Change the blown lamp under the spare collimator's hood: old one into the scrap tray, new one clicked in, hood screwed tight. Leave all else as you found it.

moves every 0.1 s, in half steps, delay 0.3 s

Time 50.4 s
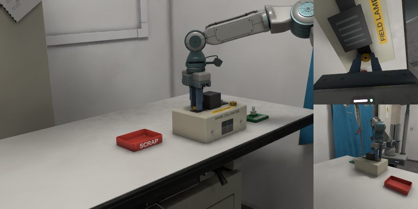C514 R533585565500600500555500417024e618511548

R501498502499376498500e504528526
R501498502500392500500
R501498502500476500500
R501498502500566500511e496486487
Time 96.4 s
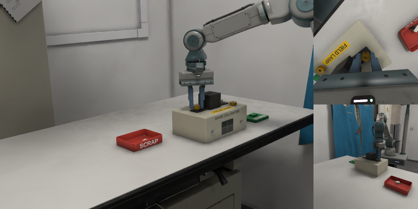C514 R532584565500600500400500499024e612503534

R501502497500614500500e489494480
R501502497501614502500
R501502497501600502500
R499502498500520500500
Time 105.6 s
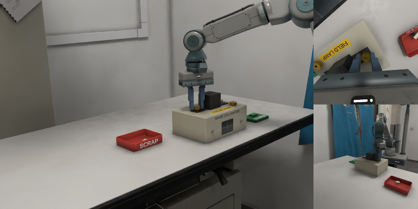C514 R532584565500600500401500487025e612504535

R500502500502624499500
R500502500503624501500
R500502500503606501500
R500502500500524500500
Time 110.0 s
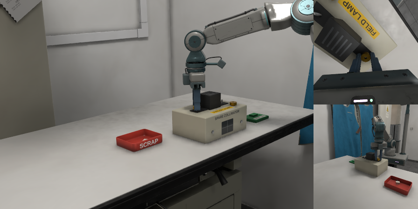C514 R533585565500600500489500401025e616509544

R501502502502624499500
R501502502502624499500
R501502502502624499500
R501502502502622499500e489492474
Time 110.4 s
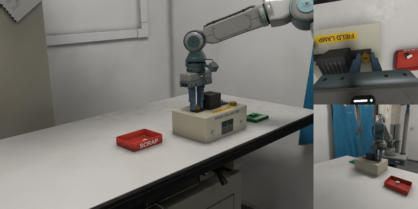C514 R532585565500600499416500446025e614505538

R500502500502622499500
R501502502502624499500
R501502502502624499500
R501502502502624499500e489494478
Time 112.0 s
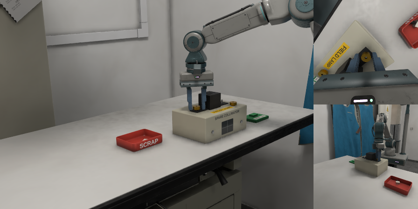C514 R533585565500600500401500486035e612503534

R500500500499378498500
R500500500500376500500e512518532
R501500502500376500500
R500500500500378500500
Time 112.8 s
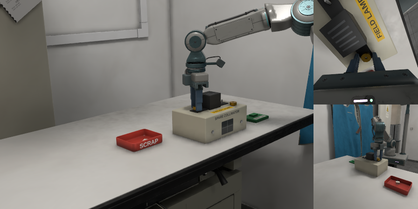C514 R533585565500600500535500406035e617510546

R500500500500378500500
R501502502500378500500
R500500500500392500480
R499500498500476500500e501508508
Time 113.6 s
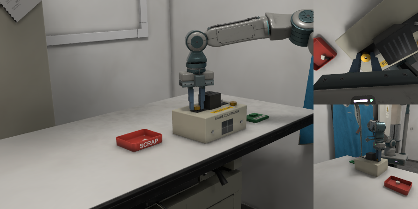C514 R533585565500600500599500510024e620519556

R500500500501624502500
R500500500501622502500
R500500500500622500500e491478473
R500500500502624499500
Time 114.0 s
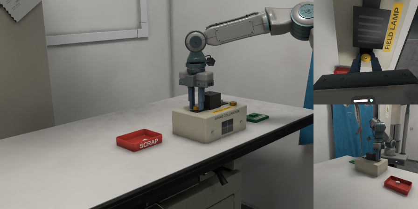C514 R533585565500600500571500429024e618513550

R501500502502624499500
R501500502502624499500e489484472
R501500502503622501500
R501500502503622501500
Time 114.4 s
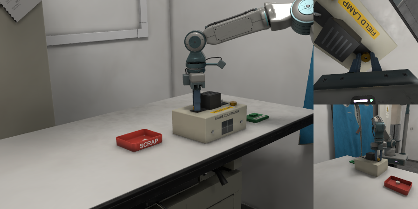C514 R533585565500600500489500401024e616509544

R501500502502624499500
R501500502502624499500e487490475
R501500502502624499500
R501500502502624499500
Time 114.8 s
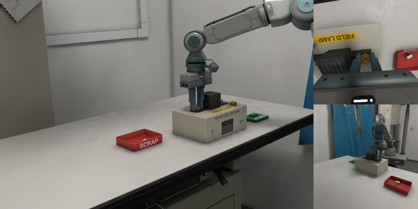C514 R533585565500600500416500446024e614505538

R501500502502624499500
R501500502502622499500
R501500502502622499500e488494477
R501500502502624499500
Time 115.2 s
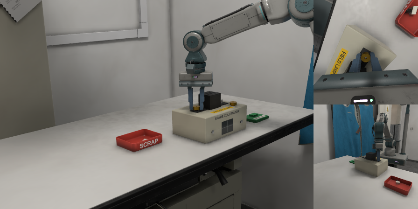C514 R532585565500600499405500532024e611503533

R501500502503616501500
R501500502503574501500
hold
R501500502500504500500
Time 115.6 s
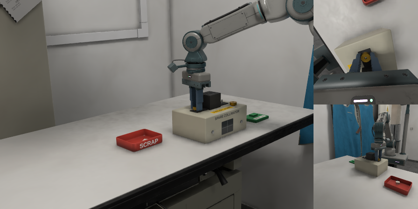C514 R532585565500600499465501594024e608502527

hold
hold
R501500502500454500511
R501500502500408500500
R501500502500386500500e515506527
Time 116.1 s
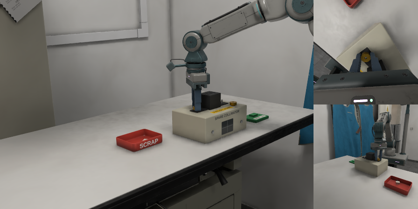C514 R532585565500600500487500599024e607501525

R499500498500384500500
R499500498499386498500
R499500498499386498500
R499500498499386498500e514508529
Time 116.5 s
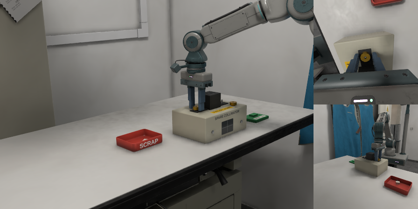C514 R532585566500600500431500572035e609502528

R502500499500386500500
R500500500498386501500
R500500500497386499500
R500500500499386498500
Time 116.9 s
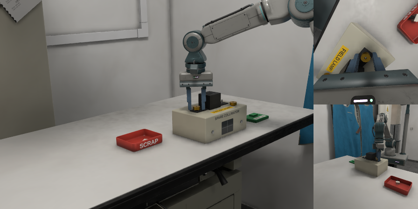C514 R532585565500600500400500498035e611503533

R501500502500386500500e513516527
R500500500500386500500
R500500500500386500500
R499498498499386498500e511518528
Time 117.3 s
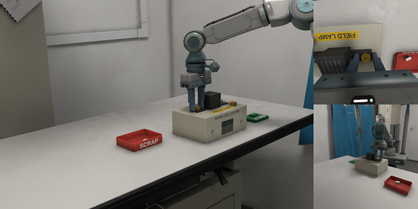C514 R533585565500600500434500425035e614505539

R500500500499386498500
R501500502500386500500
R499500498500386500500
R499500498499388498500e507524529
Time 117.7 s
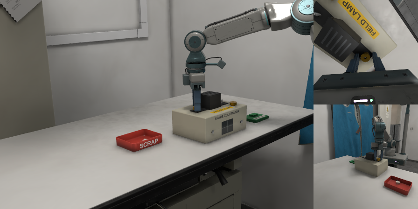C514 R532585565500600500511500401035e616509544

R500500500499386498500
R501500502500386500500
R500500500500396500480
R500500500500448500500e502516514
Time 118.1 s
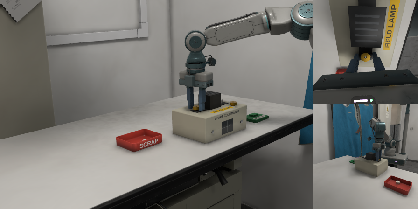C514 R532585565500600500580500441035e618513550

R500500500500504500500
R499500498500532500500
R499500498500538500500
R500500500500540500500
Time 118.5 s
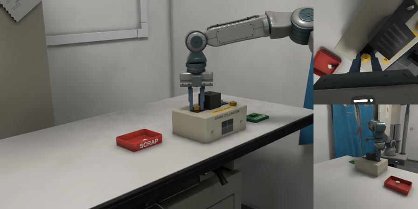C514 R533585565500600500600500490025e620517554

R500500500500540500500
R500500500500538500500
R500500500500538500500
R500500500501538502500
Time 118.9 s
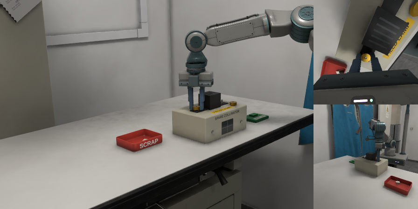C514 R533585565500600500593500463025e619515553

R500500500501538502500
R500500500500538500500e499496496
R500500500500542500500
R500500500501568502500
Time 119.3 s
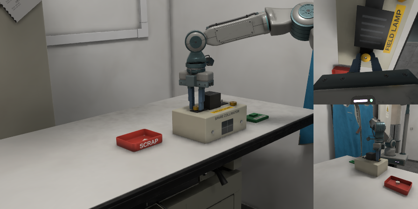C514 R533585565500600500579500439025e618513550

R500500500501590502500
R500500500501576502500
R500500500500548500500
R500500500502532499500
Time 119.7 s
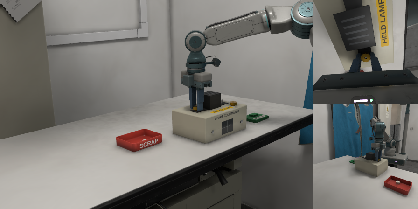C514 R533585565500600500548500412025e618512548

R500500500502528499500
R500500500500526500500e499500498
R500500500500530500500
R500500500500548500500
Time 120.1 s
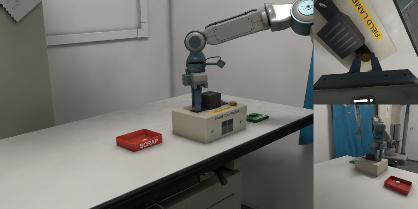C514 R533585565500600500514500401025e617509545

R500500500501570502500
R500500500503580501500
R500500500502578499500e493490484
R500500500500560500500
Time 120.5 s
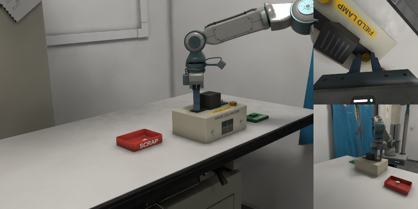C514 R533585565500600500484500401025e616508544

R500500500500540500500
R500500500500490500500
hold
hold
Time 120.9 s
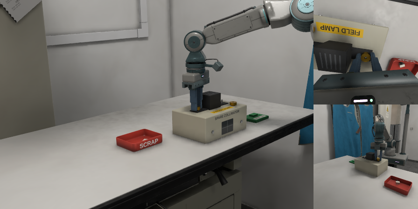C514 R533585565500600500440500420025e615506540

hold
hold
R500500500500518500500
R500500500500536500500
R500500500500546500500
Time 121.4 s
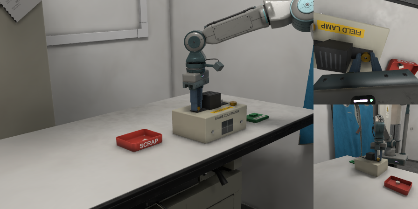C514 R533585565500600500446500416024e615506541

R500500500500546500500
R500500500500536500500
R500500500500524500500
R500500500500490500500
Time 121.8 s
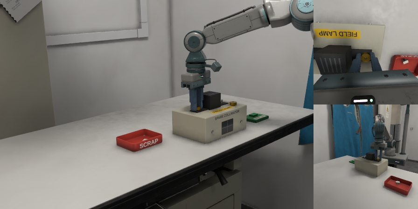C514 R533585565500600499430500429024e614506539

hold
hold
hold
hold
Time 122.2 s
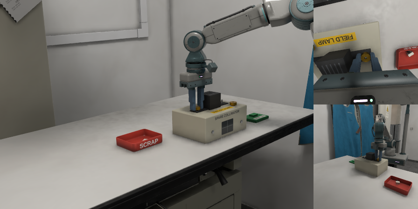C514 R532585565500600499421500439024e614505538

R500500500500498500511
hold
hold
hold
hold
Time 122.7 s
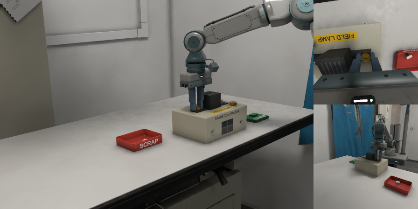C514 R532585565500600499423500436036e614505538

hold
R500482500500480500500
R502462499500458500500
R505438503500434500500
R510424505500416500500
R525430511499404498500e532492513
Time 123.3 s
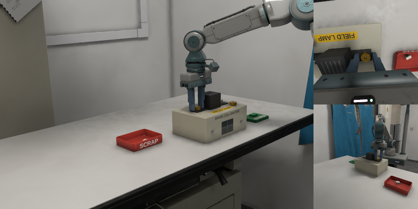C514 R532584565500600499427499431035e614505538

R544446517499398498500e546490519
R563468526499394498500e559486521
R575482530499394498500e571484517
R582494532499394498500e576488519
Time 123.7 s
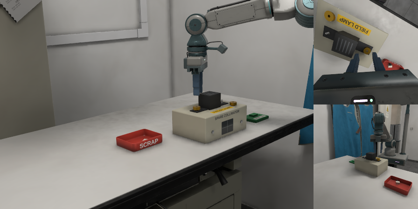C514 R535570566500600500476500403035e618503539

R583502534499394498500e578492521
R578514531499394498500e573500524
R568528528499396498500e566510529
R554542522497398499500
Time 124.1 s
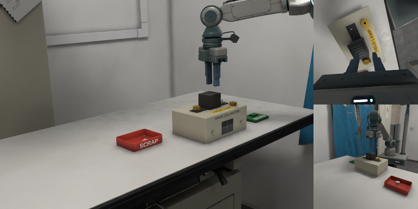C514 R550565572501600500550500413035e633500543

R538550515497404499500
R521548508500424500500
R509540503500448500500
R503522501500474500500
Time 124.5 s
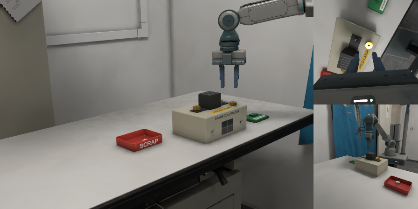C514 R565570578501600500596499471035e647502549

R500508500
hold
hold
R500514500500498500500
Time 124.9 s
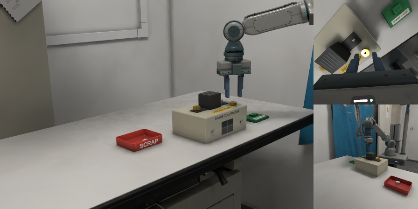C514 R568579579500600500599500512035e651506554

R500528500500494500500
R500534500
R500530500
R500518500
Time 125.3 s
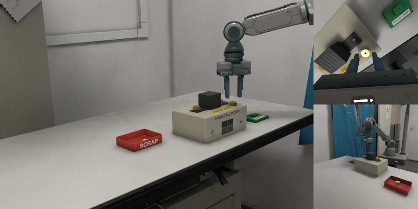C514 R568580579500600501599500512035e651506554

R500506500
hold
hold
R500500500500500500480
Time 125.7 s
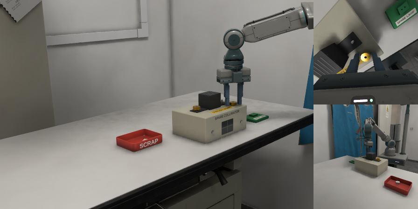C514 R568586579500600500599499514035e650508556

hold
hold
hold
hold
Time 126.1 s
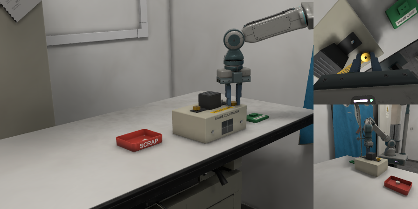C514 R568586579500600500599500514024e650508556

hold
R500486500e504502501
R499472503
R488470514
R473476528
R464486537
R464496539
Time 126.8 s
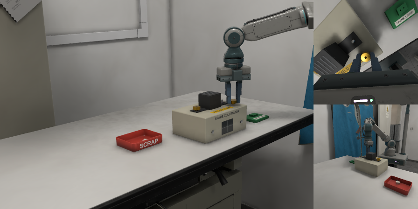C514 R568583579500600500599500514024e651508556

R474504530
R485510518
R494506506
hold
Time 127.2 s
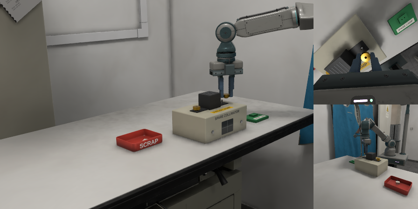C514 R561580586501600500599499514024e644512558

hold
hold
R500506500
R500512500
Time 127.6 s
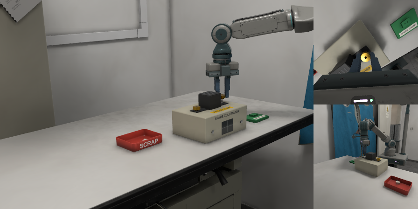C514 R559581588500600500599499514024e642514559

R500516500
R500514500
R500508500
hold
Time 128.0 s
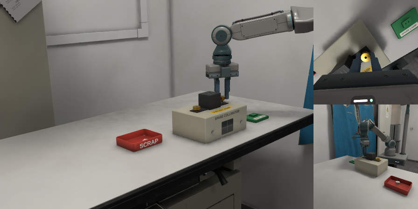C514 R559583588500600500599499514024e642514559

hold
R500502500501546502500
R500502500501592502500e493482485
R502502499500612500500
R502502499500614500500
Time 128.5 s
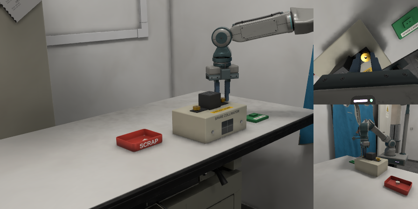C514 R559584588500600500599500514024e642514560

R502502499501614502500
R502502499501614502500
R502502499500614500500e486480475
R502502499500616500500
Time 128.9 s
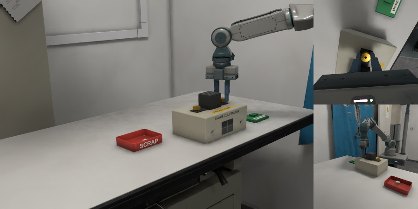C514 R559584588500600500584500445024e639510556

R502502499500616500500
R504502499500614500500
R504502499500614500500e484484478
R503502497500614500500
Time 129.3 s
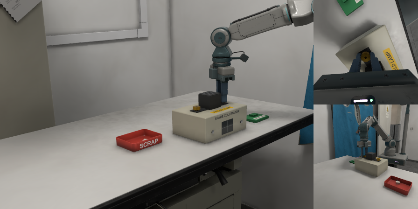C514 R559584588500600500516500401024e636505550

R503502497500614500500
R503502497500614500500
R503502497500616500500e482492478
R503502497500616500500
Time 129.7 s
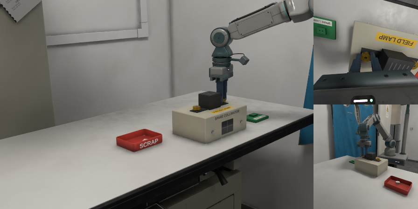C514 R559584589500600500439500421024e632502545

R503502497500614500500
R501502497500614500500
R501502497500614500500
R501502497500614500500e484494482
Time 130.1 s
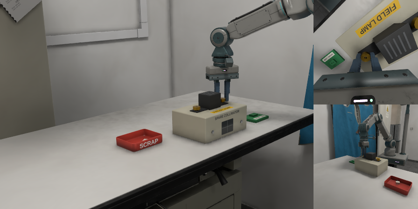C514 R559584589499600500400499492024e628499540

R501502497500614500500
R501502497500614500500
R501502497500614500500
R501502497502600499500
